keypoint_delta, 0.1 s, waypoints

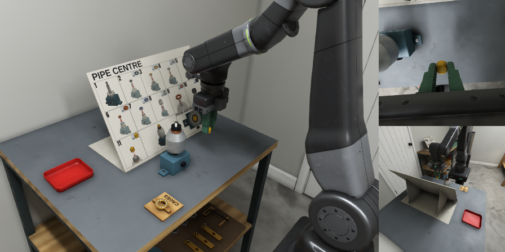R 83 488 813, 0 100 0, 66 0 75, 18. Base. Camera 598, 3 51 86, 100 -5 0

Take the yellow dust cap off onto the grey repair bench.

R518523510511500515487500487 B500500500
